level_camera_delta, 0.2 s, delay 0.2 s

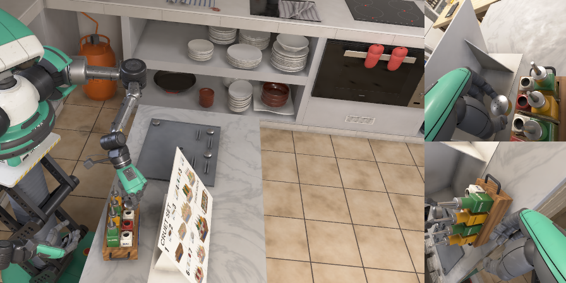R -362 1093 782, 30 7 95, 63 74 -26, 30, tips 15 24 125, 21 70 125, 4 69 125, -12 70 122, -28 72 109. L -184 1057 873, -1 100 0, -69 -1 73, 17, tips 15 -26 124, 15 -70 125, 6 -45 63, -10 -42 56, -22 -42 51. Base. Camera 1232, 6 66 75, 100 -9 0

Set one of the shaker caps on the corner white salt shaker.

R500500500500500500501t500500500m500500500r500500500l500499500 L498535430499495499485t500488497i502514496m500500500r500500500l500500500 B500500500
